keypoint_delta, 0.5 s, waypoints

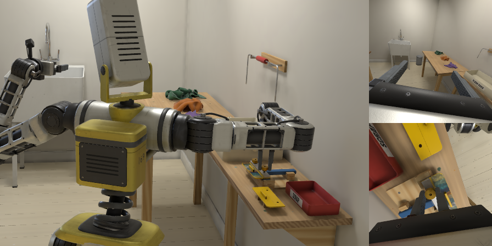R 316 603 1663, 0 100 -1, -100 0 4, 25. L -488 283 1801, 17 7 98, 98 6 -18, 110. Base. Camera 1495, 1 26 97, 100 -4 0

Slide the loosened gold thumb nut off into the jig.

R538499502472500491529500511 L500500500
